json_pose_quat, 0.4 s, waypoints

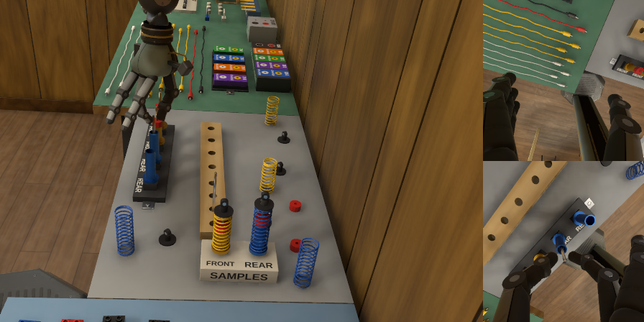R 422 -111 960, -6 -14 -99, -81 -57 13, 14, tips 0 -17 146, 23 94 136, 0 15 147, -23 93 136. L 445 276 1079, 0 0 -100, 0 -100 0, 126, tips 0 76 145, 23 -74 147, 0 -74 147, -23 -74 147. Base. Camera 312 -1001 1451, 27 79 -55, 96 -27 8
{"right": {"position": [0.422, -0.111, 0.960], "rotation": [0.075, 0.887, -0.456, 0.005], "gripper": 0.014, "thumb": [0.000, -0.017, 0.146], "index": [0.023, 0.094, 0.136], "middle": [0.000, 0.015, 0.147], "ring": [-0.023, 0.093, 0.136]}, "left": {"position": [0.445, 0.276, 1.079], "rotation": [0.001, 1.000, 0.000, -0.002], "gripper": 0.126, "thumb": [0.000, 0.076, 0.145], "index": [0.023, -0.074, 0.147], "middle": [0.000, -0.074, 0.147], "ring": [-0.023, -0.074, 0.147]}, "base": [0.000, 0.000, 0.000]}

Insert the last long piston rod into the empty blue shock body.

{"right": {"position": [0.457, -0.179, 0.991], "rotation": [0.066, 0.888, -0.456, -0.006], "gripper": 0.025, "thumb": [0.000, -0.022, 0.145], "index": [0.023, 0.101, 0.130], "middle": [0.000, 0.019, 0.147], "ring": [-0.023, 0.101, 0.130]}, "left": {"rotation": [0.001, 1.000, 0.001, -0.001]}}
